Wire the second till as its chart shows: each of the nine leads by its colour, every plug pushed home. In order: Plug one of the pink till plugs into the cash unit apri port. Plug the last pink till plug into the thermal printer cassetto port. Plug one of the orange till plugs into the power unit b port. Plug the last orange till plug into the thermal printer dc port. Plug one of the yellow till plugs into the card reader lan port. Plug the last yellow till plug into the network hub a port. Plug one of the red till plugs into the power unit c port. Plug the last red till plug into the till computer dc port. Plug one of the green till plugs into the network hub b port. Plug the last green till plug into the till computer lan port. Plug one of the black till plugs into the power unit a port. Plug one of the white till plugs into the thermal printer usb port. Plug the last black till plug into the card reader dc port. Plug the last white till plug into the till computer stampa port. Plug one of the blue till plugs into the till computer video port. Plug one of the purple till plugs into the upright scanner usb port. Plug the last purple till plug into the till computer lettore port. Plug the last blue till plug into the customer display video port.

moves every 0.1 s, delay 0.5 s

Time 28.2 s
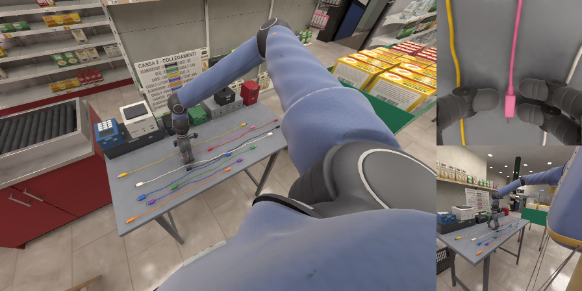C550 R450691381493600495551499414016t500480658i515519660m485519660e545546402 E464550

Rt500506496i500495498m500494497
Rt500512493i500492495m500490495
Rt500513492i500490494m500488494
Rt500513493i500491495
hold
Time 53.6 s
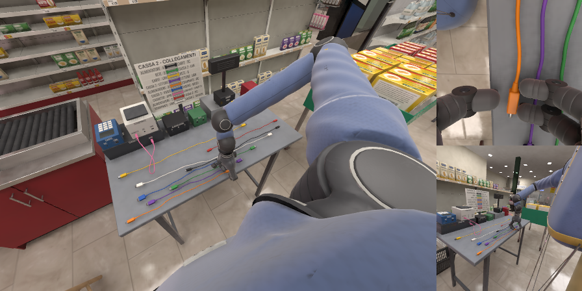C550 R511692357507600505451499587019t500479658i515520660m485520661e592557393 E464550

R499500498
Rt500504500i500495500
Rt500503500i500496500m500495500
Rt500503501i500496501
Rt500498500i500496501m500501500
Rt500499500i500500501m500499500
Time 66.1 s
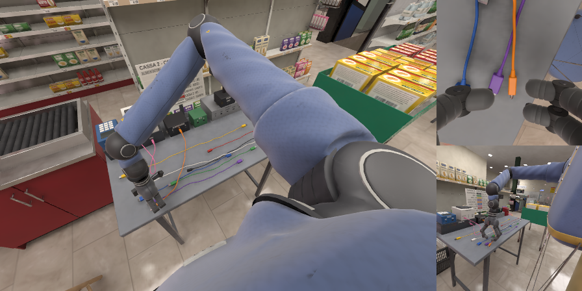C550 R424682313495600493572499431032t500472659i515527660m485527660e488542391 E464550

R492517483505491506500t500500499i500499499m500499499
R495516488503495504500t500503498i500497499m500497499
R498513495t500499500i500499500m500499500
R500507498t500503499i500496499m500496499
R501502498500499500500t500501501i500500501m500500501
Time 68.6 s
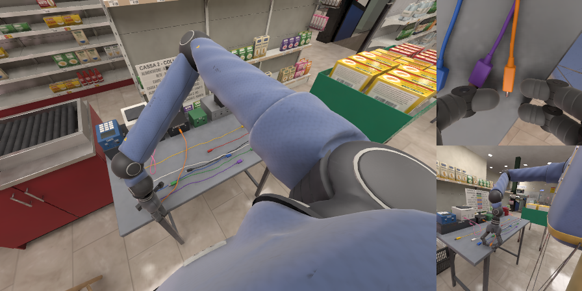C550 R424692307486599499581511443021t500478659i515521660m485521660e482551388 E464550

R507501502500496500500e507498504
R505500502e507500504
R502499501500499500500e507501504
hold
hold
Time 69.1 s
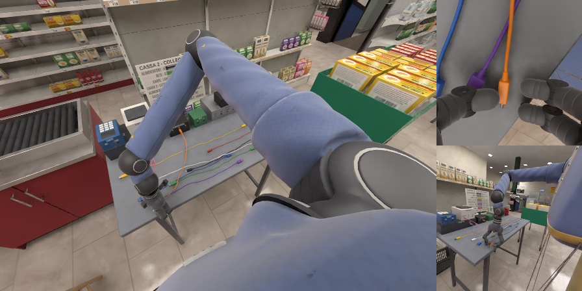C550 R429693309486599498584511447021t500478659i515521660m485521660e487550391 E464550

R502499501500501500500
R503499502500503500500
R503499502
Rt500499500
hold
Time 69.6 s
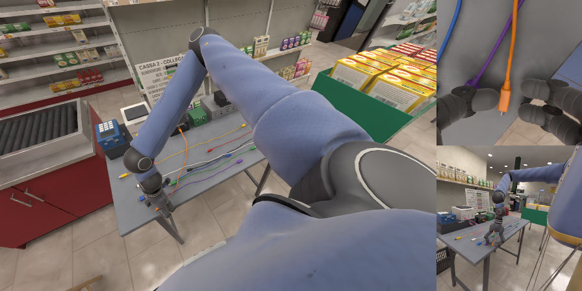C550 R430692310486599498586511449021t500478659i515521660m485521660e488550391 E464550

R499499498
hold
hold
Rt500503500i500497500m500497500
Rt500505500i500495500m500495500
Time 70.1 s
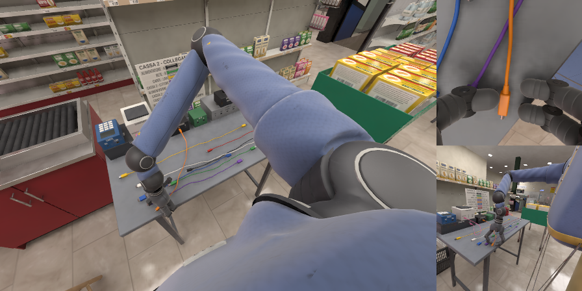C550 R431692311486599498584511447021t500478659i515521660m485521660e490550392 E464550

Rt500505500i500495500m500495500
Rt500504500i500495500m500495500
Rt500503500i500495500m500495500
Rt500503500i500495500m500495500
Rt500499500i500495500m500495500
Ri500495500m500500499
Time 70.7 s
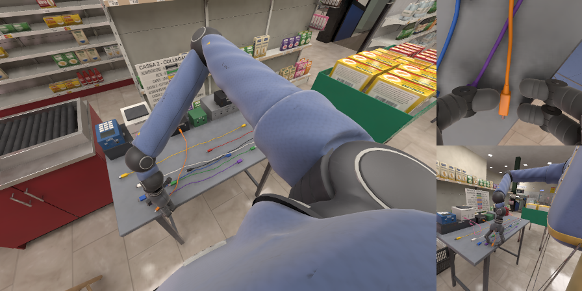C550 R431692311486599498584511447015t500481659i515518660m485518660e490550392 E464550

Rt500500499i500499500m500499500
Rt500506497i500498498m500497498
hold
Rt500504499i500499499
hold
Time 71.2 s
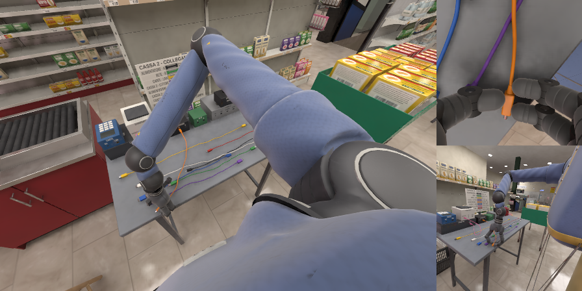C550 R431692311486599498584511447006t500483659i515511660m485512661e490550392 E464550

Ri500498499
hold
Rt500502499
R500500498t500501500i500499500m500499500
Rt500499500i500501500m500501500
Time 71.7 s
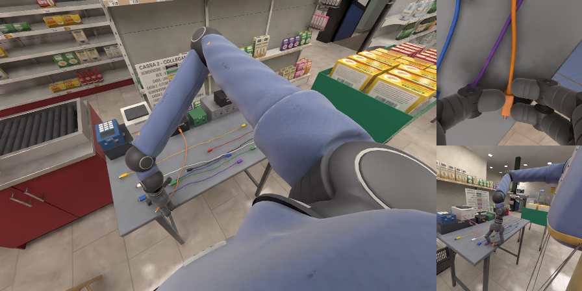C550 R431692311486599498584511447005t500484658i515511660m485512660e490550392 E464550

R500500499t500498500i500502500m500502500
Rt500497500i500504500m500504500
Rt500496500i500504500m500504500
hold
Rt500500499i500504500m500502500
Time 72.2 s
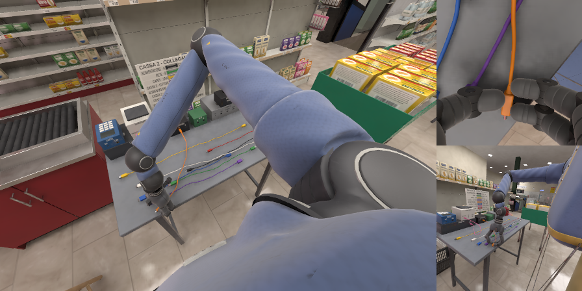C550 R431692311486599498584511447006t500483658i515511660m485513660e490550392 E464550

Rt500501500i500503500
hold
hold
Rt500506500i500495500m500495499
Rm500495500
Rt500505500m500495500
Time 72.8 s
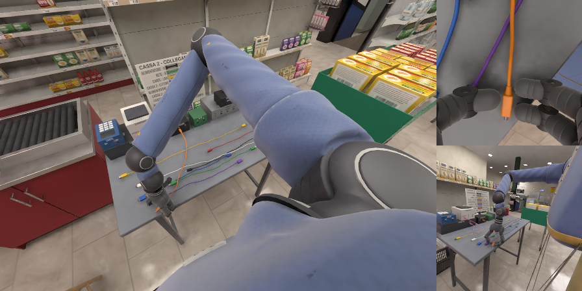C550 R431693311486599498584511447014t500480658i515516660m485517660e490550392 E464550

Rt500499500i500495500m500501500
Rt500502498i500497499m500497498
Rt500508495i500493496m500492496
hold
Rt500506498i500497498m500495498
Rm500495498
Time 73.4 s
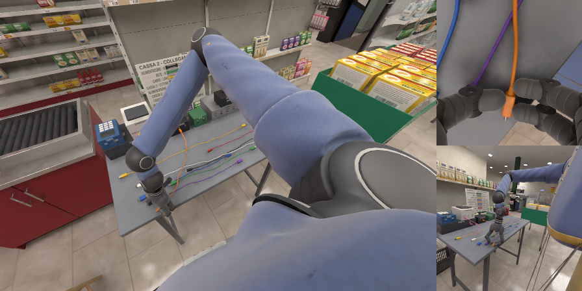C550 R431693311486599498584511447006t500485659i515513660m485514661e490550392 E464550

Rt500506497i500496498m500494497
Rt500507497i500495498
hold
Rt500508496i500494497m500493496
hold
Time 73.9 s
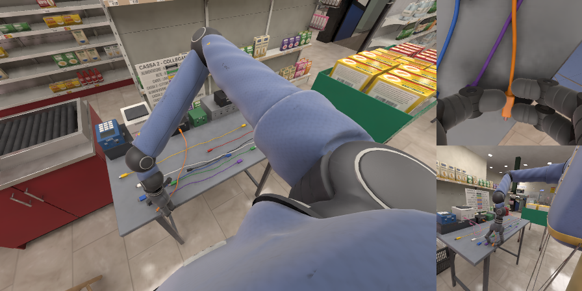C550 R431693311486599498584511447004t500485658i515511659m485513660e490550392 E464550

Rt500509495i500493496m500492496
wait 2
Rt500510494i500492496m500490495
R500497498
R500490498
R499482500500502499500t500511493i500491495m500489494
R498474504500507499500
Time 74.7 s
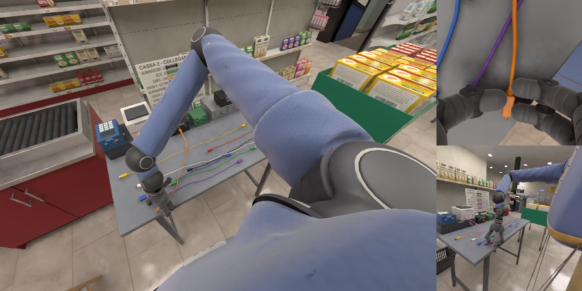C550 R431692311486599498584511447004t500486658i515511660m485513660e490550392 E464550

R496470509499514499500
R493469519498521498500t500513493i500490495m500488494e514474503
R491472528497526497500e518475504
R489477537497529497500e525482507
R487482542497531497500t500513492i500489494m500487493e525489507
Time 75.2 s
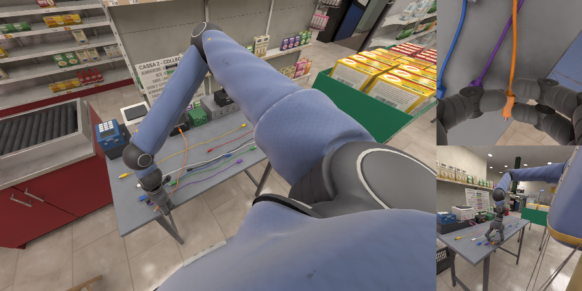C550 R431686312487599498582510443004t500486658i515511660m485513660e491544392 E464550

R487486543496531498500e526494507
R487487543496530499500
R487487544497530499500
R487487543497530499500
R487488543496530500500e522500505
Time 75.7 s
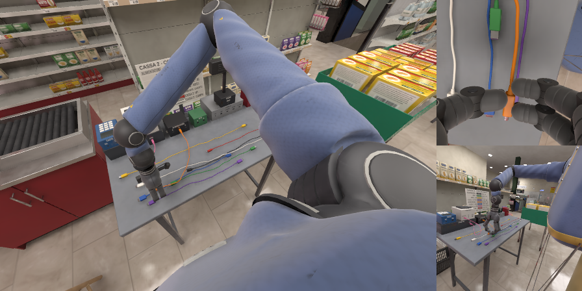C550 R426673329490600499546503411004t500486658i515511660m485514661e501533395 E464550

R487488544497531501500
R486488543497530501500
R485490543497530502500
R483493543497530502500e510510503
R483496542497530502500e506508502
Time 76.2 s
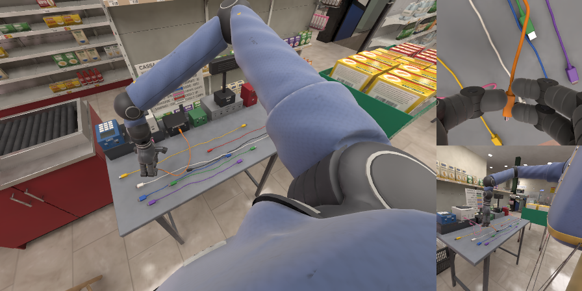C550 R419667352491600496490495401004t500486658i515511660m485514661e513532398 E464550

R481499540498530503500
R481501537499527503500
R482502532500518503500
R484502526500509502500
R488502520e491505499
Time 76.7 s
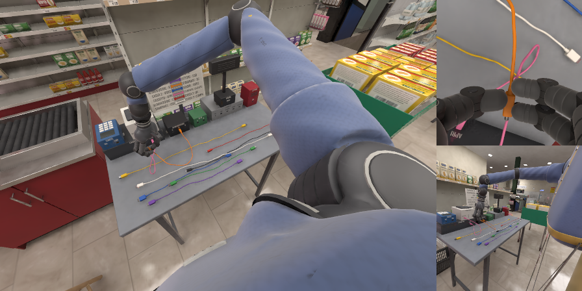C550 R410663376487599495438488422004t500486658i515511660m485514661e519535399 E464550

R491501514e490501498
hold
hold
hold
hold
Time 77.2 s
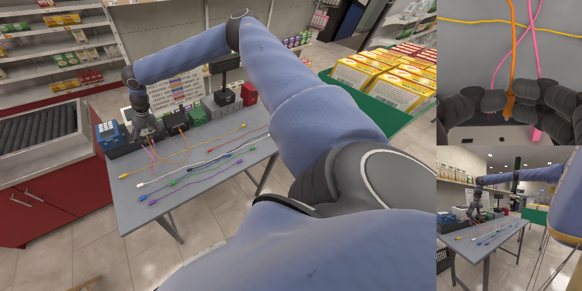C550 R401665393483598498419484444004t500486658i515511660m485514661e517541399 E464550

R499499499
hold
R498498501
R497498505500501500500
R495498508
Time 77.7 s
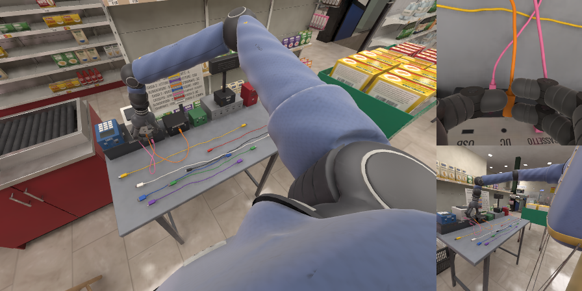C550 R400664395482598498419484443004t500486658i515511660m485514661e516539399 E464550

R495499507
R496499505
R497498504
R498498503
hold
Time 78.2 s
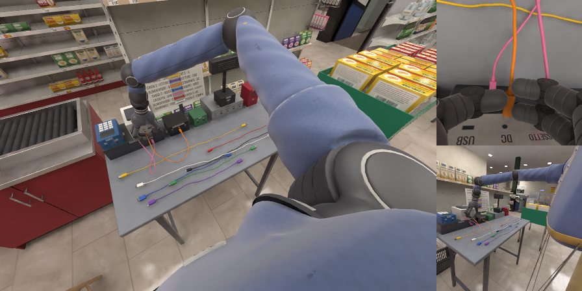C550 R398664397482598498419484444004t500486658i515511660m485514661e515540399 E464550

hold
R497498503
R495498506
R495498507
R494498508
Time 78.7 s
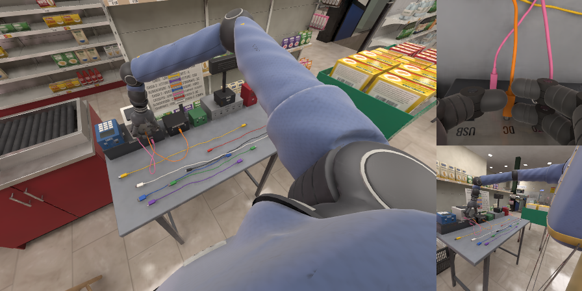C550 R397664400482598498419484444004t500486658i515511660m485513661e514540399 E464550

R495498506
hold
hold
R498498502
R499499499t500509494i500493495m500491495
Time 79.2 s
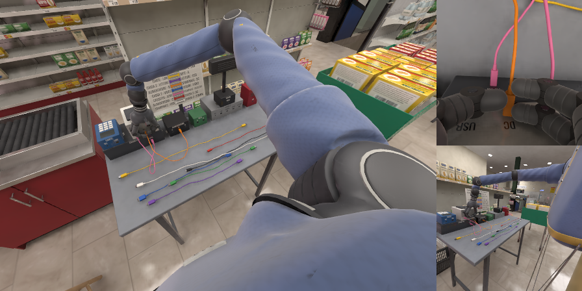C550 R396664402483598498419484444004t500486658i515511660m485513660e512541399 E464550

Rt500497500i500504498m500502498
R499498499t500487501i500510499m500510499
R499497498t500484501i500511500m500515500
R501495496t500485501i500515502m500514501
R503489494t500493500i500510501m500510501
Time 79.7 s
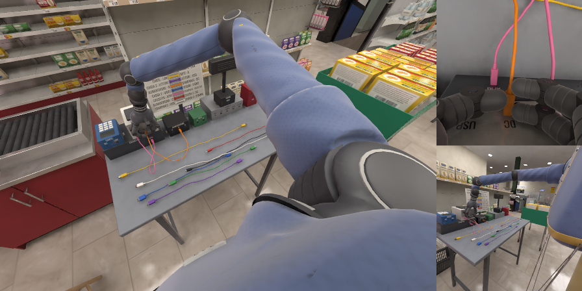C550 R396664402482598498419484444004t500486658i515511660m485513660e513541399 E464550

R505483492t500498499m500503500e503491500
R507479487t500501500e505487500
R510478480t500501500
R515481471500497499500
R518485464500493499500
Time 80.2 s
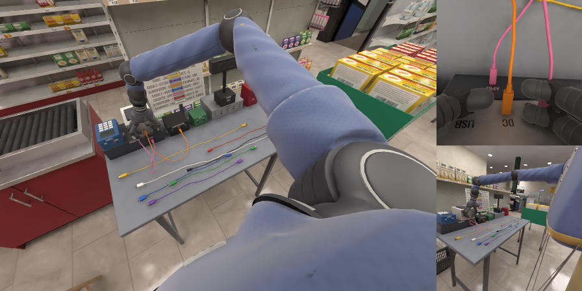C550 R397662400482598498419484444036t500469659i515526660m485528660e514539398 E464550

R515496460501483498500
R508505458501474497500e491495498
R492513461502469497500e473498495
R477517466502469498500e460501492
R468519470503469498500
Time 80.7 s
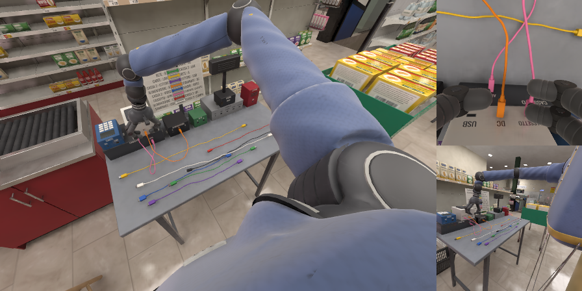C550 R403653389482598498421485440036t500470659i515529660m485529660e521533399 E464550

R466519473503469498500
R466519475503469499500
R466519476503470500500e453504483
R466519476504470501500
R468520477504470501500
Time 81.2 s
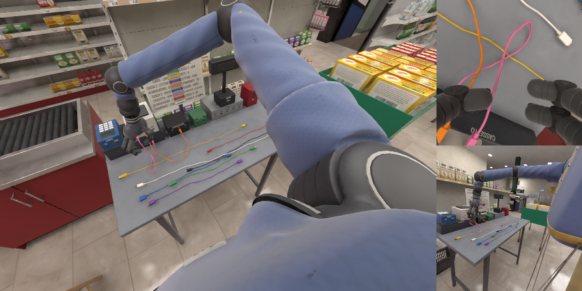C550 R398661370488599495463491408036t500470659i515529660m485529660e505532395 E464550

R473521480503474501500
R480522485503478501500
R488519491502485501500
R494516495501492501500
R498509497
